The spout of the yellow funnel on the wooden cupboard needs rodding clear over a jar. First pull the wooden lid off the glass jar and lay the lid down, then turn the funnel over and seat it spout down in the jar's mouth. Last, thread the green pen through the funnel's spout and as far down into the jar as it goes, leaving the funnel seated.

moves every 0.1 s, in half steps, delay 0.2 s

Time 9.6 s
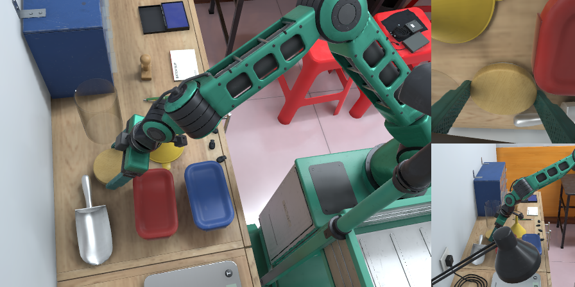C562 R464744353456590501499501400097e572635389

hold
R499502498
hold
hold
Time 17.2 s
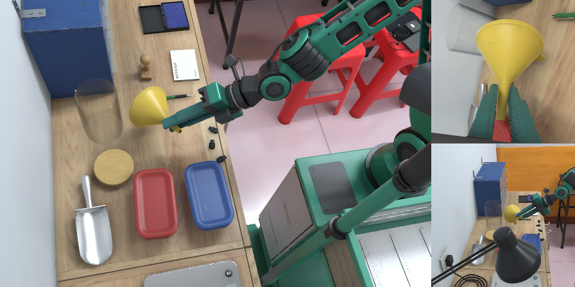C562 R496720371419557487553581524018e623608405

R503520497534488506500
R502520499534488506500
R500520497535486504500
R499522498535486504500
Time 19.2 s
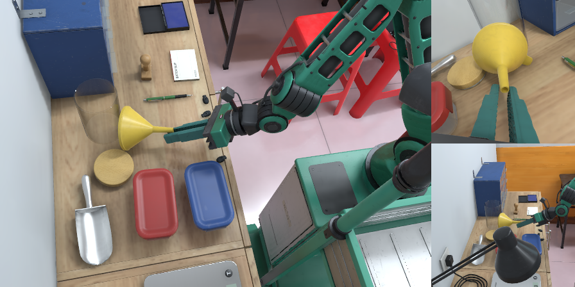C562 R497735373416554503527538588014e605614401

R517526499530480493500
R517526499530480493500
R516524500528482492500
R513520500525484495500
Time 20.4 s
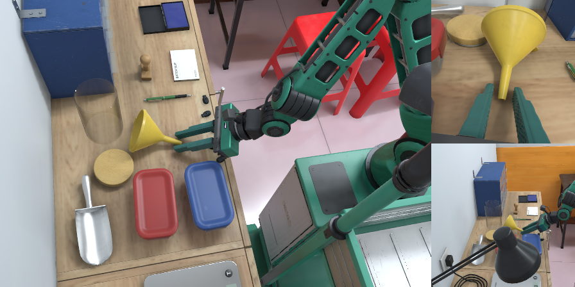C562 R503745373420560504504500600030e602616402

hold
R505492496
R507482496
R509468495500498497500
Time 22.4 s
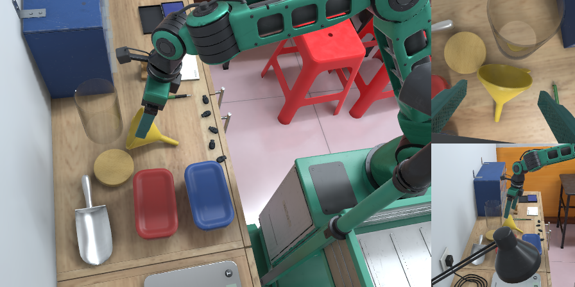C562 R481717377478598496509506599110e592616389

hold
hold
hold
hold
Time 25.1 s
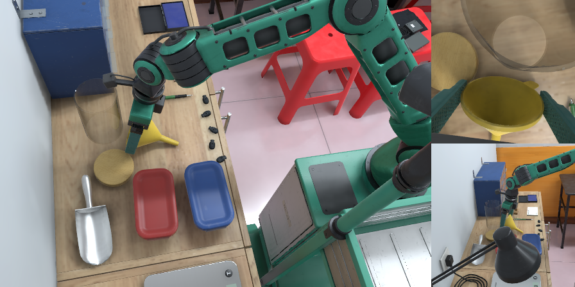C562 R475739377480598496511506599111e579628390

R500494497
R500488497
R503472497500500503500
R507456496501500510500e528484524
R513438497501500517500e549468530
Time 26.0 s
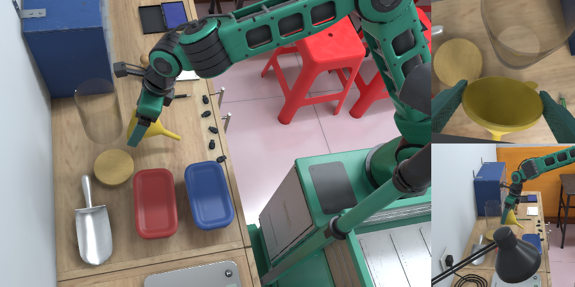C562 R478726377469595498510506599110e590619392

R506412498504502539500
R494408500505500537500
R481406503505500537500
R468406506505500537500
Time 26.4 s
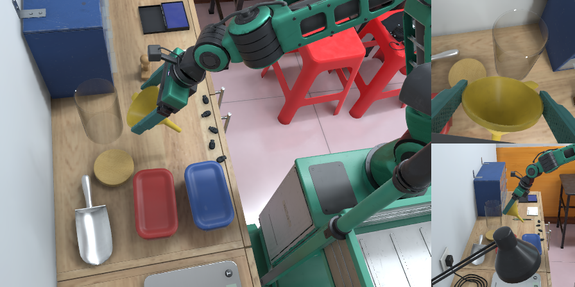C562 R480707376445583501510505599110e610607390

R460408508505500537500
R451412510505500540500e511500517
R444420511505502540500e495510528
R438438513507502539500
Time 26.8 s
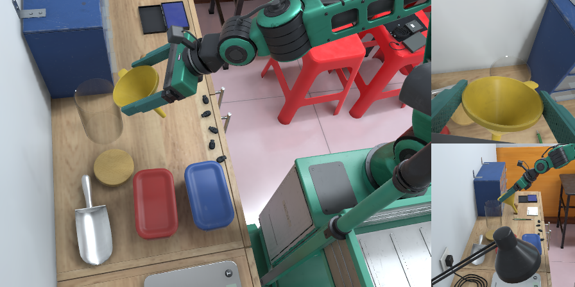C562 R474688378425565504509503600110e621601386

R434452512507502539500
R435476513505502537500
R439500512504502536500
R450524509505500530500
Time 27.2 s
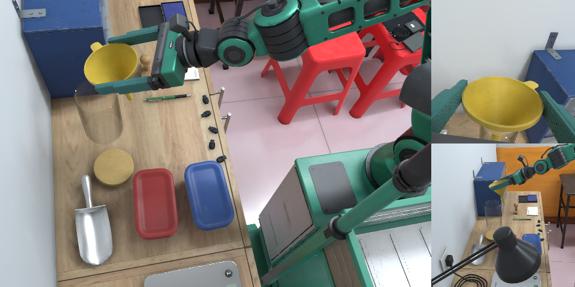C562 R462674381409541508509501600110e618603389

R467540504504500520500
R483542501502500512500
R493534498
R499522498
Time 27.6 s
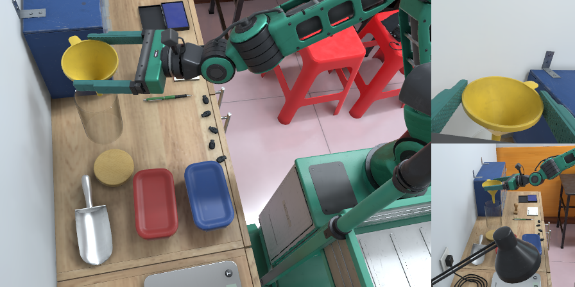C562 R451677384403522509510500600110e606611397

R500510497
hold
hold
hold
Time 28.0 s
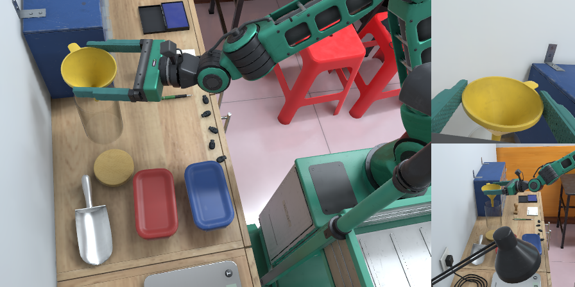C562 R450683384402520509509500600110e602614399

R500508497501500502500
R500520497
R500540497
R499556496
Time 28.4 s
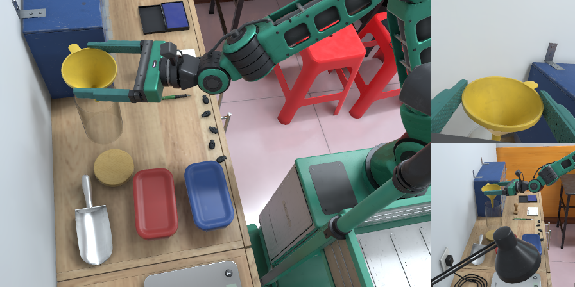C562 R450684384402519509509500600110e602615400

R500568497
R502562496e467544538
R500548497e474540535
R499536498e481532530
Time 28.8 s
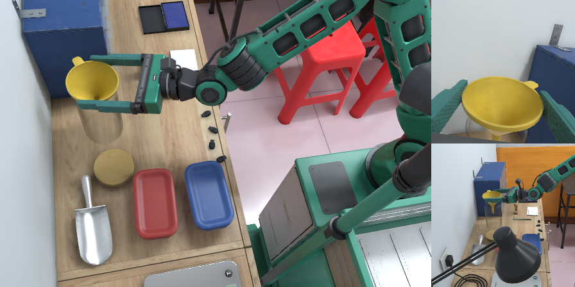C562 R450696384402519509509500600110e597620403

R500516497e490522522
R502508499502502499518e494516518
R502502496e497512515
R500502494500500500500e497510515
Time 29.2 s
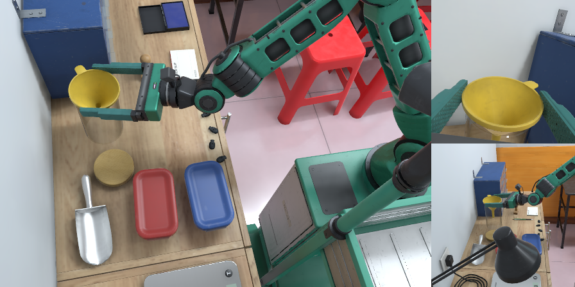C562 R450703384402519509510500600110e593624406

R500500497
hold
hold
hold
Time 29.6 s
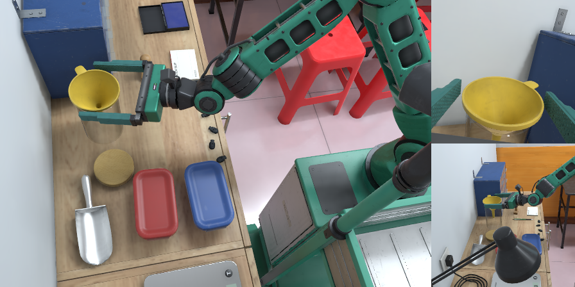C562 R450703384402519510510500600128e592625406

hold
R507494496
R517488496
R532480494500500497500
R545478494500500494500
R559486489501500489500
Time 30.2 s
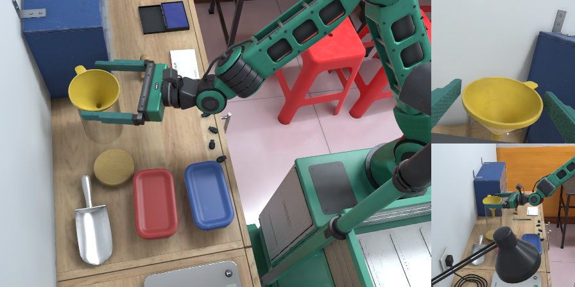C562 R452702384402519510510500600128e594623405

R563502491503498482500
R563522497504498473500
R559540502503498466500
R547550510503496463500
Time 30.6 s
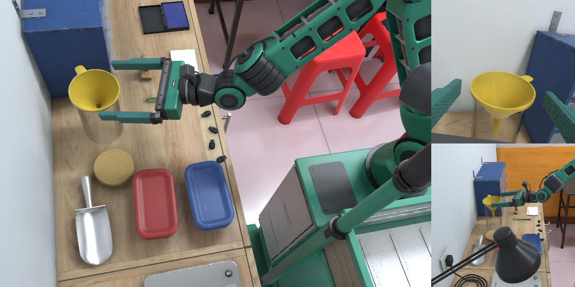C562 R463700382404526509509498600128e604614400

R535554520505496462460
R525556529503496461460
R517554535503496461460e491520536
R514554541503494461500
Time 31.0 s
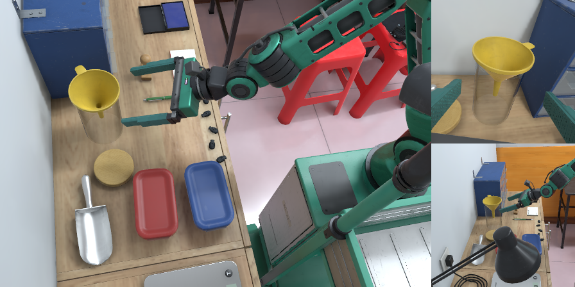C562 R473710385413549508506494600128e611609397

R512548539502494462460
R516540534502494462460
R522536532502494462460
R532532528502494462460
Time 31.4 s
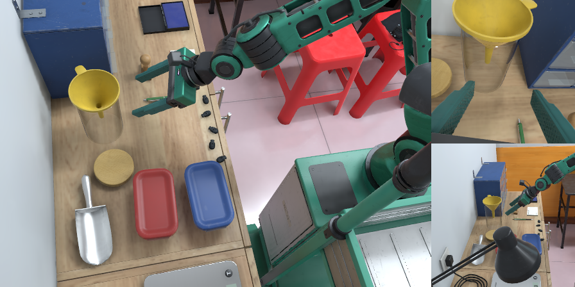C562 R477721393430571506499491600088e609611401

R538526523502494462500
R541524520500492460500
R541526520499492462500
R539530525499492462500
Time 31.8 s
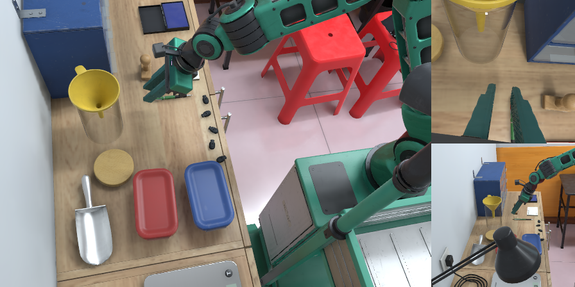C562 R483728400453588504492492599024e604614401

R536530527500492463500
R529532528500494466500
R521526524500494472500
R514520517500496479500
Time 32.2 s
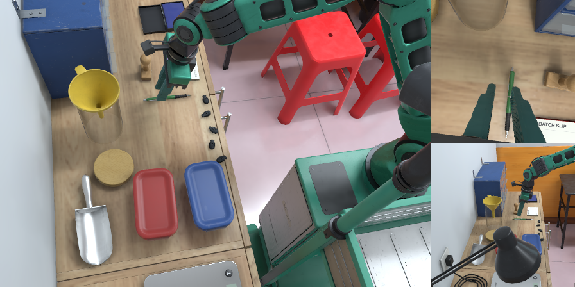C562 R491735405478598500484496599024e596619400

R509512511500498487500
R504504505499500493500
R501500502500500497500
hold
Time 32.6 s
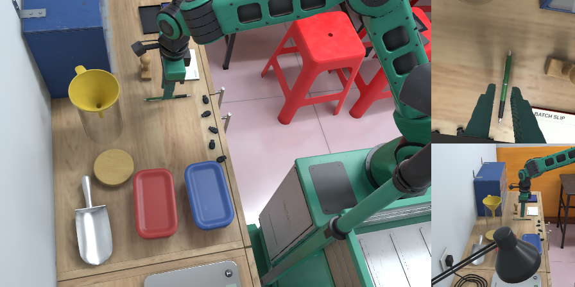C562 R494739409494600499481500598024e588624399

hold
R499504498
R496512498
R495522497500498500500
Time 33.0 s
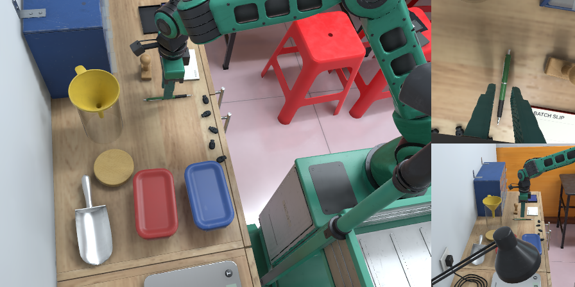C562 R494739410495600499481500598024e587624398

R495528497
R495530497
R496526498501500502500
R499518498
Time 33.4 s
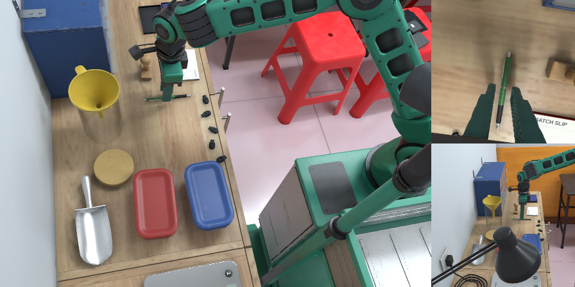C562 R493744410495600499480500598024e585627399

R500508497
R500502497
hold
hold
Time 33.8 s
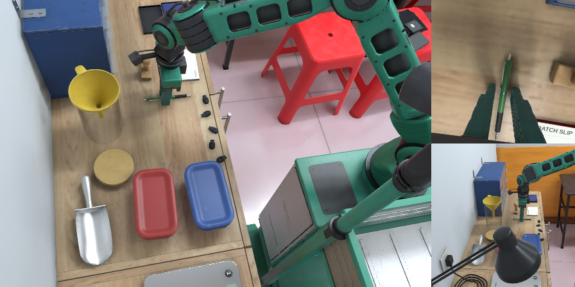C562 R493748410495600499480500598024e584628400

R500500500500500500476
hold
hold
hold
hold
